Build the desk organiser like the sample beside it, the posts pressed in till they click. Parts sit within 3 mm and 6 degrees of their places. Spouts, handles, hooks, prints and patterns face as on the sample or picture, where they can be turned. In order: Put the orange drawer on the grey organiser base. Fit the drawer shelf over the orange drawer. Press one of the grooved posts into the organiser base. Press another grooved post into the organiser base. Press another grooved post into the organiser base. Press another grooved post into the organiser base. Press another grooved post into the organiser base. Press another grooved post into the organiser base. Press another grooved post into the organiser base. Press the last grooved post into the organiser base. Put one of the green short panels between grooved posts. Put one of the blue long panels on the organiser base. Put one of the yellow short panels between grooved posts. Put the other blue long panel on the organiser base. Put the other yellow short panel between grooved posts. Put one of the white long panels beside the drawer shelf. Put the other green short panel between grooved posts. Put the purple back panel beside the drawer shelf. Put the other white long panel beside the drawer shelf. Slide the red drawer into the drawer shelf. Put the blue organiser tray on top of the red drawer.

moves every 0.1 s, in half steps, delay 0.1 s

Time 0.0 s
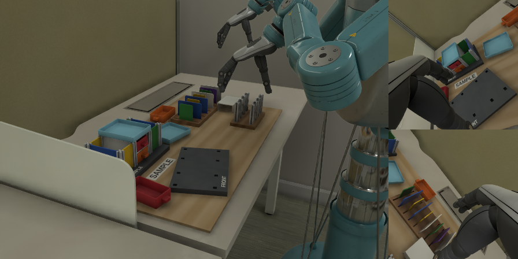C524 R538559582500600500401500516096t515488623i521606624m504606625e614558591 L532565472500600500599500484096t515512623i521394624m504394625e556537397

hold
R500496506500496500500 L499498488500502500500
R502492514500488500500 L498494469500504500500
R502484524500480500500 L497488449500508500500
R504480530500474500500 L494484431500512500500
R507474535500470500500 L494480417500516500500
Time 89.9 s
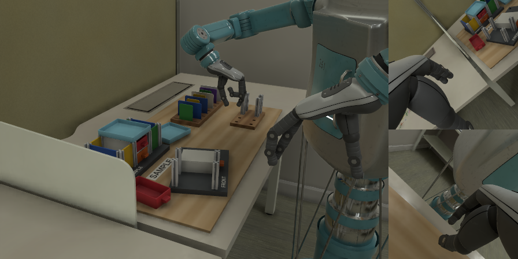C524 R530589516509600496593490465012t515528624i515566625m506544574e543539574 L543560364500600500591500459096t515512623i521394624m504394625e631492335

R530502608503512501500
R530502608502510499500
R531504607500510500500
R531506607501512502500
R530508608503512501500
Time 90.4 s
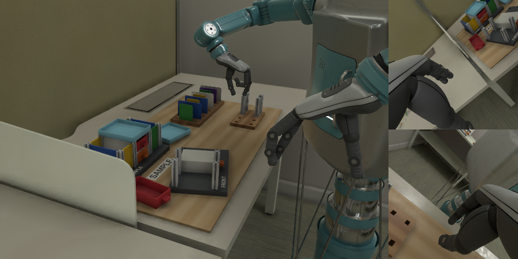C524 R539590544508600496589491455012t515528624i515566625m506544574e565528591 L543560364500600500591500459096t515512623i521394624m504394625e631492335

R530512608503512501500
R528518602501510502500
R525522587500508500500
R519524567502506499500
R511526541503504501500
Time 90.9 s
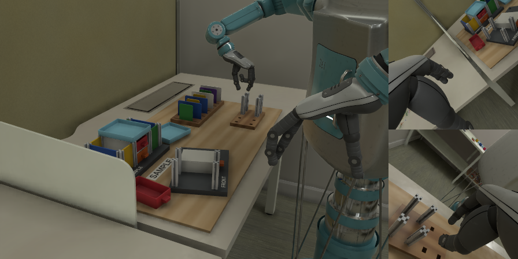C524 R546595571507600495584492446012t515528624i515566625m506544574e581518596 L543560364500600500591500459096t515512623i521394624m504394625e631492335

R506522520
R503512508
R501504502500500500500
hold
hold
R501510497500502500500
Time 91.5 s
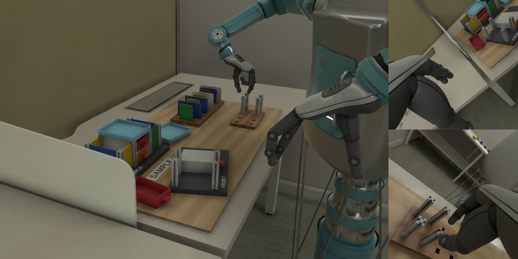C524 R547598574507600496584492446012t515528624i515566625m506544574e581518596 L543560364500600500591500459096t515512623i521394624m504394625e631492335

R502518496
R503520498
R502520499
R500520500
R500520500
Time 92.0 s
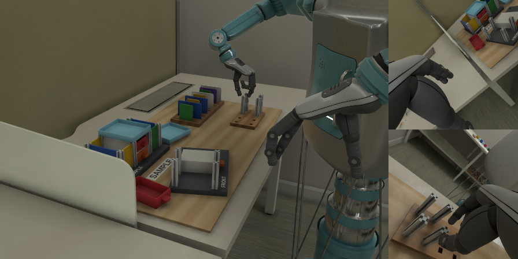C524 R547602574507600496583492445012t515528624i515566625m506544574e580519596 L543560364500600500591500459096t515512623i521394624m504394625e631492335

R500516500
R500512500
hold
hold
hold
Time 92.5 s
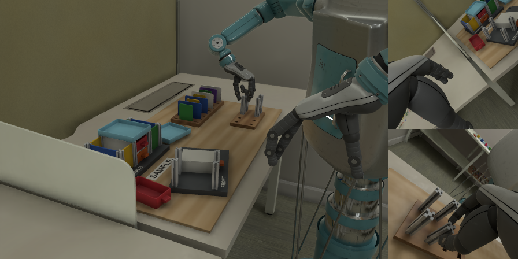C524 R548606574507600496583492445012t515528624i515566625m506544574e578521595 L543560364500600500591500459096t515512623i521394624m504394625e631492335

Rt500505500i500496500
hold
Rt500505500i500496500
Rt500505500i500495500
Rt500505500
Rt500502500i500495500
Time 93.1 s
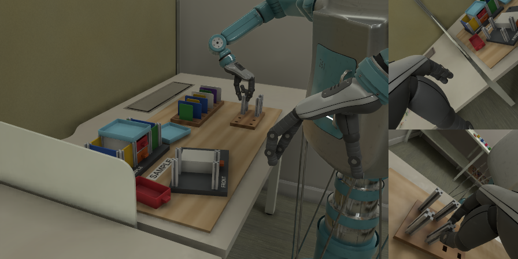C524 R548606574507600496583492445005t515533625i515562625m506544574e578521595 L543560364500600500591500459096t515512623i521394624m504394625e631492335

Rt501512496i502488496m500500499
Rt503525489i505476489m500500497
Rt505535482i507468482
Rm500500497
Ri507468483m500500497
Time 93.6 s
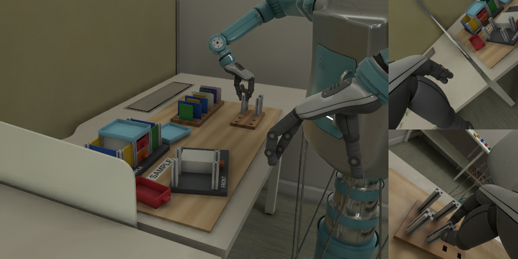C524 R547606574506600496583492445000t515536624i516559625m506544572e578521595 L543560364500600500591500459096t515512623i521394624m504394625e631492335

Rm500500497
Rm500500497
hold
Rm500500497
R500490500
R499470498
R494448492500502500500m500500497
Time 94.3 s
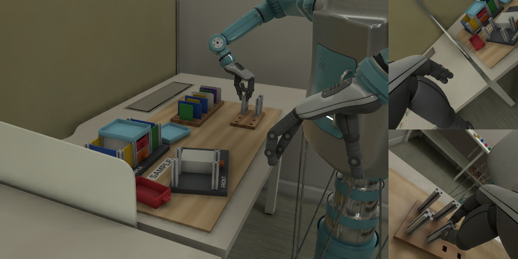C524 R548604574507600496583492445000t515537624i516559625m507544566e579520595 L543560364500600500591500459096t515512623i521394624m504394625e631492335

R487434480499508498500
R475434459499516498500
R461442435499522498500
R449456418499528498500
R445468412497532499500
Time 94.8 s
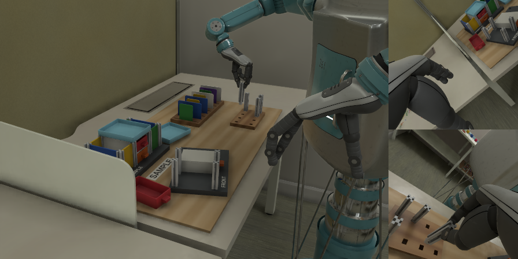C524 R541589563507600495575492435000t515537624i516559625m507544563e578519595 L543560364500600500591500459096t515512623i521394624m504394625e631492335

R444478410498532501500
R444484407498532501500
R443490406497534499500
R442494407497534499500e452522482
R442496407497534499500
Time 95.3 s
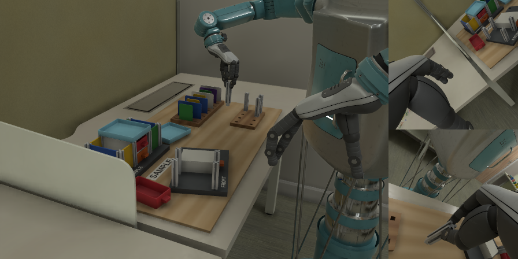C524 R526584538505600492553491416000t515537624i516559625m507544563e567526592 L543560364500600500591500459096t515512623i521394624m504394625e631492335

R442498407498534501500
R444502407498534501500
R443502408498534501500
R442502407498534501500
R442504407498534501500e445518462
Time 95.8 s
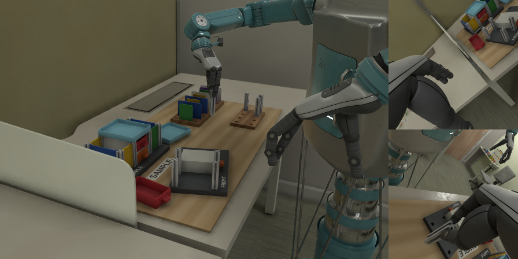C524 R511583514503599490525490404000t515537624i516559625m507544563e553533584 L543560364500600500591500459096t515512623i521394624m504394625e631491335

R443508408498534501500
R443512408498534501500
R443518408498534501500
R445530412499532503500
R458546434499524503500
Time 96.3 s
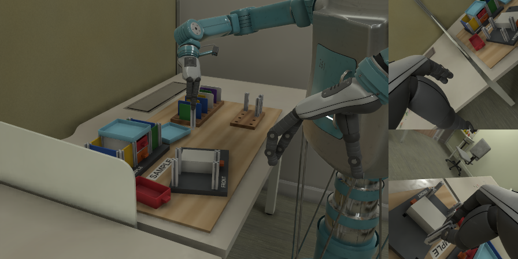C524 R497586491500599489498489401000t515537624i516559625m507544563e542537574 L543560364500600500591500459096t515512623i521394624m504394625e631492335

R480562467501512502500
R494564492
R498550501
R499530503
hold
